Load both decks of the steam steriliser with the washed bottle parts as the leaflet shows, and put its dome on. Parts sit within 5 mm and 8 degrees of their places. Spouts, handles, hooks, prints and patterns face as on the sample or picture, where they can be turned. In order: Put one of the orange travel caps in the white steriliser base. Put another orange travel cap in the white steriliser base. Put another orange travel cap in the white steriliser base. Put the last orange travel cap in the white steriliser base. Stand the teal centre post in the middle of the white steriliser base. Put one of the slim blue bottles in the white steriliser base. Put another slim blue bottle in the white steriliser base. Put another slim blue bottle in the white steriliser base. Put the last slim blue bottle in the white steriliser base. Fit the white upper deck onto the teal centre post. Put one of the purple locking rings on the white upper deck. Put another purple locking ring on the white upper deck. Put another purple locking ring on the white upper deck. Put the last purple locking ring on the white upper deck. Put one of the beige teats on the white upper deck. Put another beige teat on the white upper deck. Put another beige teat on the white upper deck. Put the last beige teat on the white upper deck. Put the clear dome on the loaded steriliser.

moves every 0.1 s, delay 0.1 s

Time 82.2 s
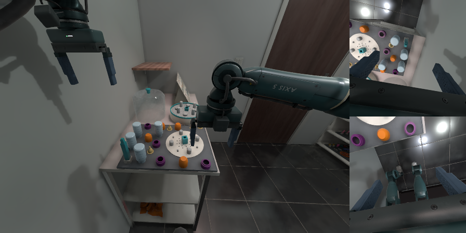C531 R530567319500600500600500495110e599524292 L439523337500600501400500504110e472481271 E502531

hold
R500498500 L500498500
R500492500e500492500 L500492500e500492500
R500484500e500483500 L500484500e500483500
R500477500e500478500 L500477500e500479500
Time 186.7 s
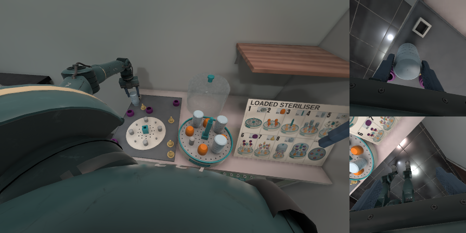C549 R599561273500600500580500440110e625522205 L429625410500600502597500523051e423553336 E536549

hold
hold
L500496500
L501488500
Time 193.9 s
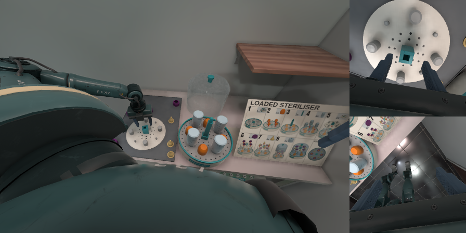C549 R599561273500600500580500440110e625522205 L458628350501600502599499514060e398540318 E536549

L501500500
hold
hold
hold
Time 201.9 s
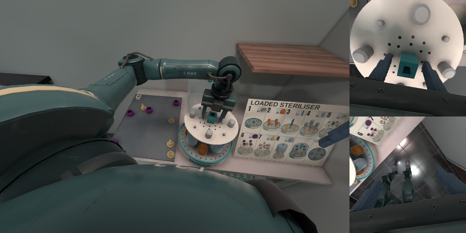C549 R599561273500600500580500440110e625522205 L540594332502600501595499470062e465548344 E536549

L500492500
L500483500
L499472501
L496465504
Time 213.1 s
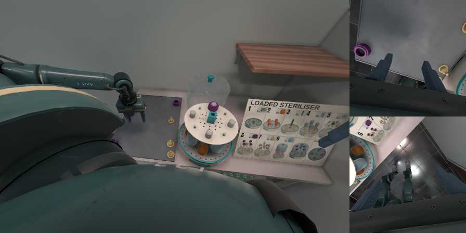C549 R599561273500600500580500440110e625522205 L450614344500600501600500507061e391532309 E536549

L453517481500490500500e486483466
L455517481500492500500e490483470
L455519480500494500500e493485473
L459521483500496500500
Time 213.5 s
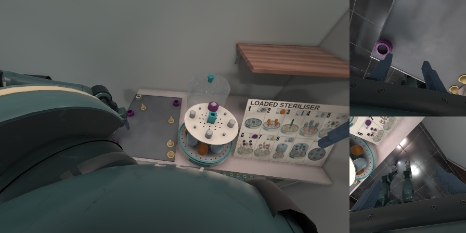C549 R599561273500600500580500440110e625522205 L429622335500600501598499521061e385525295 E536549

L462524485
L475523490
L488518495
L496510498
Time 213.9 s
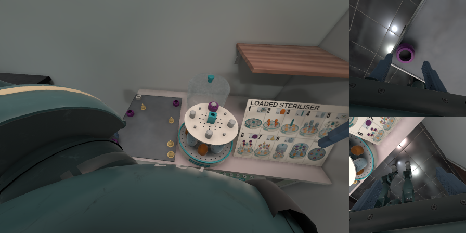C549 R599561273500600500580500440110e625522205 L416632330500600501597499523061e384521290 E536549

hold
hold
L501505500
L501511499
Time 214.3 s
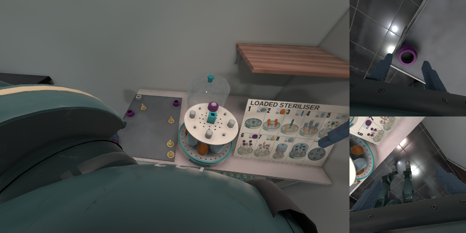C549 R599561273500600500580500440110e625522205 L415634329500600501597500523061e384522291 E536549

L500517499
L500520500
L500518501
L500512500
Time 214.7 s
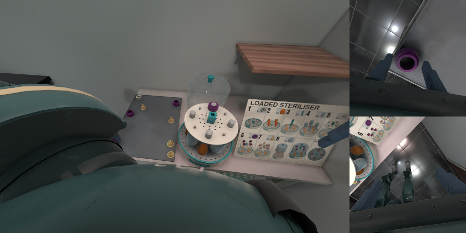C549 R599561273500600500580500440110e625522205 L416642329500600501597500523061e385525296 E536549

L500506500
hold
hold
hold
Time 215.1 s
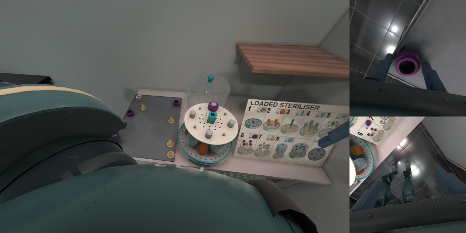C549 R599561273500600500580500440110e625522205 L416644329500600501597500523061e386527299 E536549

L500500500501500500481
hold
L500500500500500500500
hold
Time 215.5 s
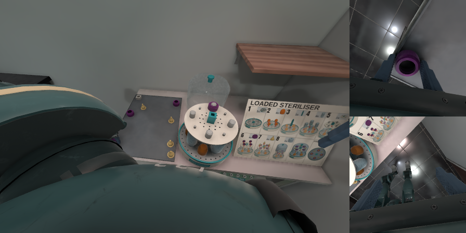C549 R599561273500600500580500440110e625522205 L416644329500600502597499523048e386527299 E536549

hold
hold
L500495500
L501487500
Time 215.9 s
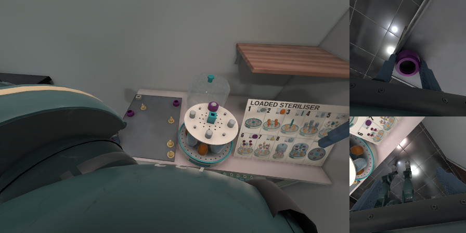C549 R599561273500600500580500440110e625522205 L416644329500600502597500523047e386527299 E536549

L509477501500501500500
L522469502500502500500e496494486
L535467503500505500500
L543470504500509500500
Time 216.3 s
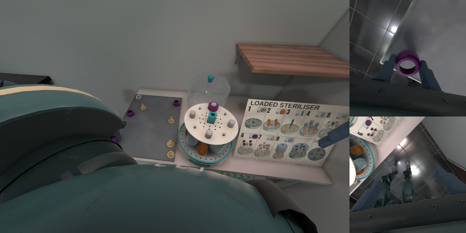C549 R599561273500600500580500440110e625522205 L422633330500600502598500520047e385524294 E536549

L547473504499512500500
L548474505499514500500
L548475505500514500500
L549475504500514500500
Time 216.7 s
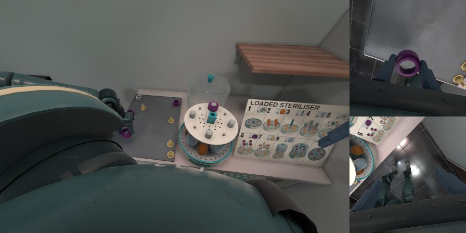C549 R599561273500600500580500440110e625522205 L443620332500600501600500502047e386527298 E536549

L548475504500515500500
L549474505500515499500
L548474505500515499500
L547475504500514500500
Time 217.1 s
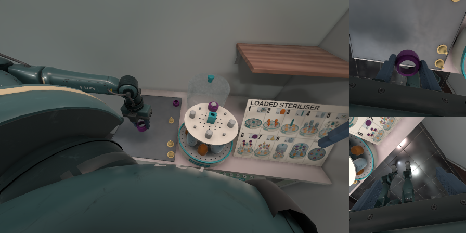C549 R599561273500600500580500440110e625522205 L464609334500600502598500480047e392534312 E536549

L548474504500514500500
L548475505500515500500
L549474505500515500500e546508536
L548474505500514500500
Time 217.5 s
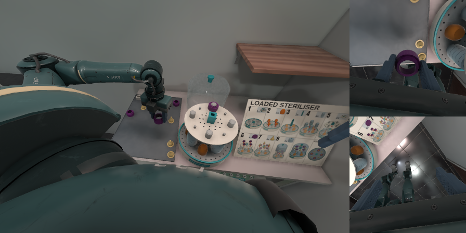C549 R599561273500600500580500440110e625522205 L485597335500600502591500459047e408542328 E536549

L548474505500513500500
L548475504500511500500
L548477504500508500500
L546482504
